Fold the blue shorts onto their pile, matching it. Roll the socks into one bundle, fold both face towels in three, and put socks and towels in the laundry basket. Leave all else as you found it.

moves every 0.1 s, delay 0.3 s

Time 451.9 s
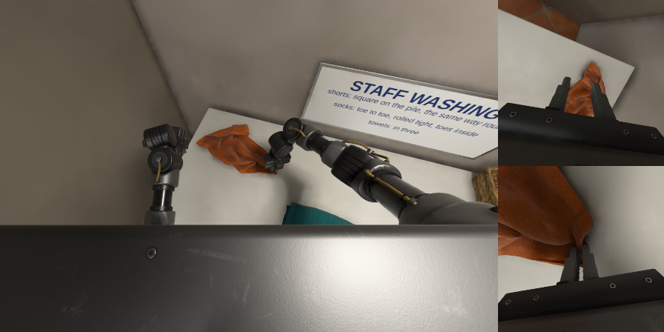C563 R530707348499600502595501530008e574618306 L434674358500590544514457589036e440644260 E500563

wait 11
R500503500
hold
hold
R501502500
hold
hold
hold
hold
hold
hold
hold
hold
hold
hold
R500500500
hold
hold
hold
R500500500
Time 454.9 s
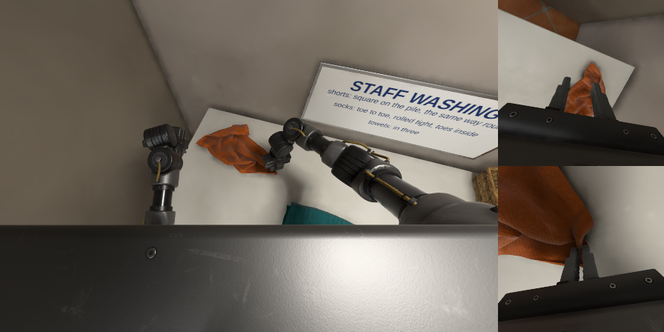C563 R530706348499600502595501531007e574618306 L434674358500590544514457589036e440644260 E500563

hold
hold
hold
hold
R500500500
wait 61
R500499500
R500497500
R500492500
R500487500
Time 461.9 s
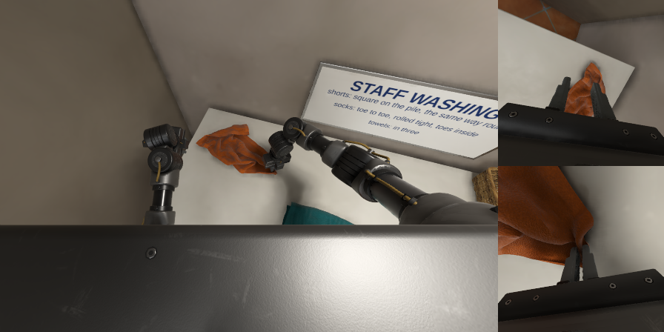C563 R530706348499600502595501530007e574618306 L434674358500590544514457589036e440644260 E500563

R500484501
R500484500
R500487500
R500489500
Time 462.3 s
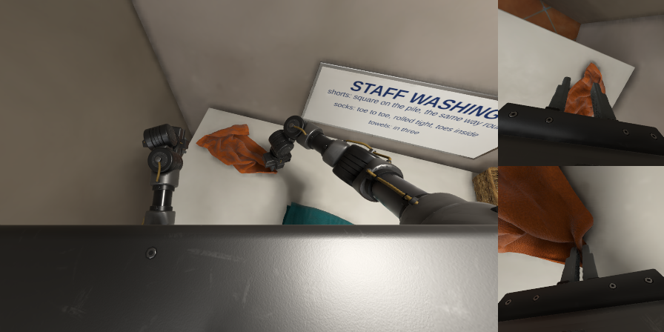C563 R530703348499600502595501530007e575617307 L434674358500590544514457589036e440644260 E500563

hold
R500497500
hold
hold
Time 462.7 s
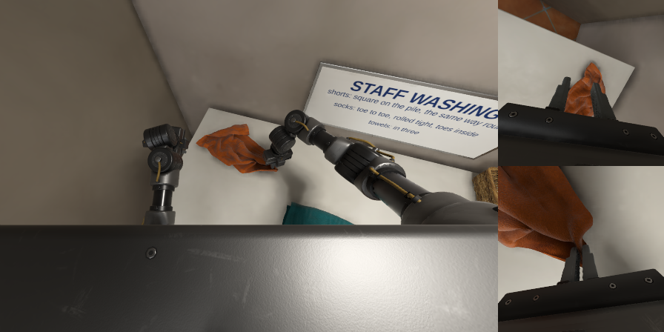C563 R530698348499600502595501530007e576617307 L434674358500590544514457589036e440644260 E500563

R500500500500500499500
Le496501498
hold
Le493500498
hold
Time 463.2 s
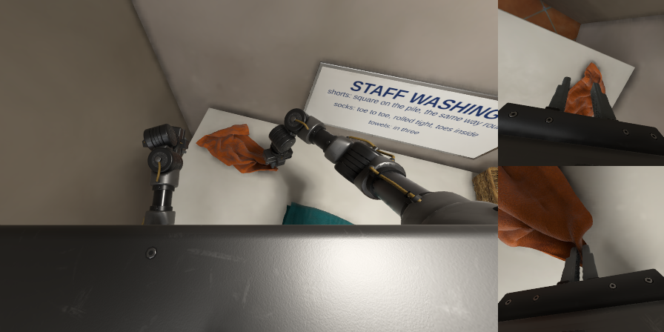C563 R530697348499600502595500530007e575616308 L434674358500590544514457589036e439644260 E500563

Le493499502
hold
Le492499506
Le493498508
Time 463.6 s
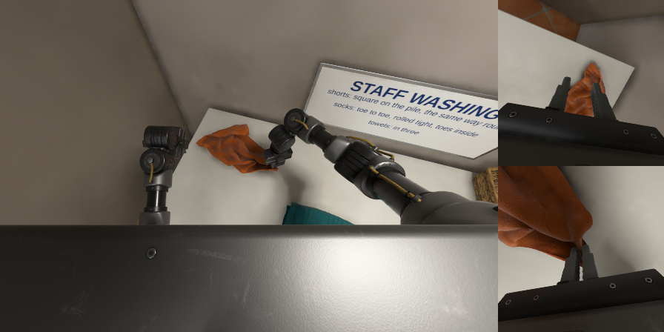C563 R530698348500600502595500530007e575616308 L434674358499590544514457589036e437644259 E500563

Le490497510
Le491497510
Le489496512
Le487495513
